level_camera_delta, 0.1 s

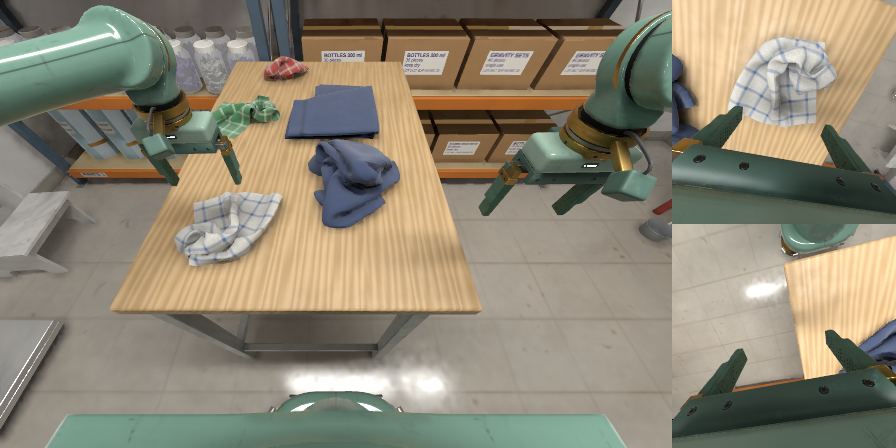R 299 308 250, 0 100 1, -100 0 -2, 110. L -249 339 346, 0 100 0, -100 0 -3, 110. Base. Head 0 55. Camera 1271, 0 82 57, 100 0 0

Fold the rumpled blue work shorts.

R500502501500500500500 L500502500500500500500 B500500500 E500500
